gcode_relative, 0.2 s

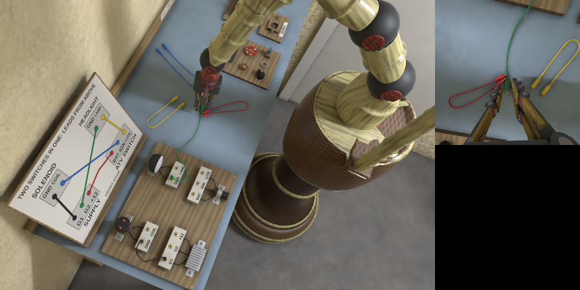R 529 121 949, 0 0 -100, 96 29 0, 21. Base. Camera 368 781 2127, 3 -41 -91, -90 -40 15

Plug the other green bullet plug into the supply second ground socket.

G91 G1 X3.0 Y-11.4 Z-9.0 A0.0 B0.1 C-0.2 S21.0
